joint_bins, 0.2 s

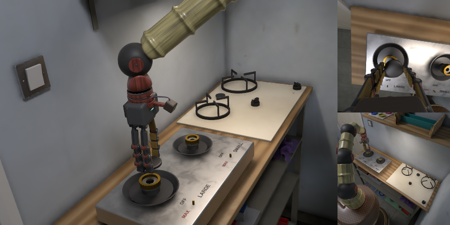R joints -40 45 16 60 0 58 30, 607 486 172, 0 -1 -100, 18 -98 1, 58. Torso joints 299. Base. Camera 85 1131 699, 51 -74 -43, -84 -53 -10

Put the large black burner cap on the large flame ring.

126 135 127 122 128 128 130 102 128 128 128 128
